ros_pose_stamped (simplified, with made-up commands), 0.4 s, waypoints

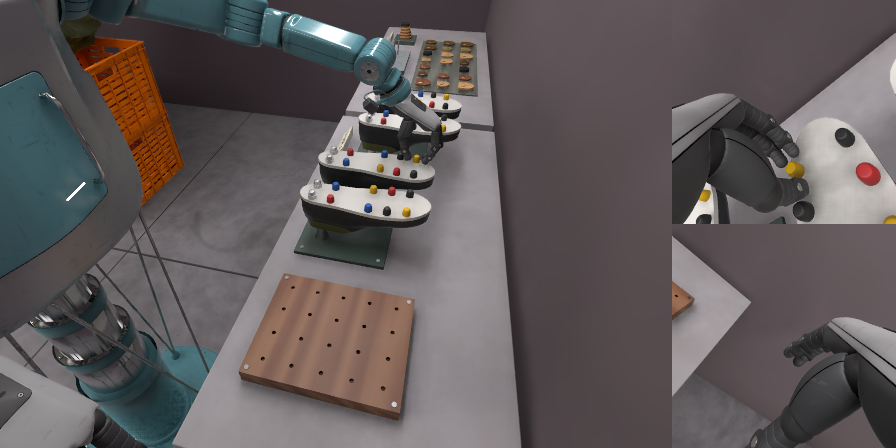R 407 -196 240, 0 0 -100, 100 0 0, 96, tips 15 -12 123, 21 106 124, 4 106 125. L 543 519 120, 0 0 -100, -98 -20 0, 22, tips 15 -28 124, 24 -65 126, 6 -66 126. Base. Camera 627 -218 586, -26 68 -68, 94 34 -1
right_pose: {position: {x: 0.4071, y: -0.1965, z: 0.2401}, orientation: {x: -0.707, y: -0.707, z: 0.000, w: 0.000}}
right_gripper: {position: 0.0960}
right_thumb: {thumb_x: 0.0150, thumb_y: -0.0120, thumb_z: 0.1231}
right_index: {index_x: 0.0212, index_y: 0.1056, index_z: 0.1243}
right_middle: {middle_x: 0.0040, middle_y: 0.1063, middle_z: 0.1253}
left_pose: {position: {x: 0.5430, y: 0.5191, z: 0.1203}, orientation: {x: -0.774, y: 0.634, z: 0.001, w: 0.001}}
left_gripper: {position: 0.0220}
left_thumb: {thumb_x: 0.0151, thumb_y: -0.0285, thumb_z: 0.1242}
left_index: {index_x: 0.0242, index_y: -0.0655, index_z: 0.1257}
left_middle: {middle_x: 0.0064, middle_y: -0.0655, middle_z: 0.1256}
base: {forward: 0.0000, left: 0.0000, turn_left: 0.000}

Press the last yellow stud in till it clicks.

left_pose: {position: {x: 0.5487, y: 0.5193, z: 0.1386}, orientation: {x: -0.774, y: 0.634, z: 0.001, w: 0.001}}
left_gripper: {position: 0.0223}
left_thumb: {thumb_x: 0.0151, thumb_y: -0.0283, thumb_z: 0.1242}
left_index: {index_x: 0.0242, index_y: -0.0656, index_z: 0.1257}
left_middle: {middle_x: 0.0061, middle_y: -0.0657, middle_z: 0.1257}
